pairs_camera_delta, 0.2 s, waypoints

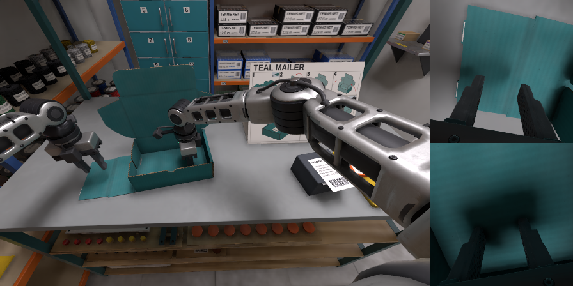R -90 64 624, 0 71 71, -24 -69 69, 40. L -378 75 547, 6 70 71, 98 -19 10, 41. Base. Head -15 45. Camera 500, 0 -71 -70

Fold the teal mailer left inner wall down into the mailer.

R: position x=+0 y=+9 z=+8 rotation rx=-0.1 ry=+0.1 rz=+0.1 | L: position x=+0 y=+0 z=+1 rotation rx=+0.0 ry=+0.3 rz=-0.3 | base forward=+0 left=+0 turn_left=+0.0
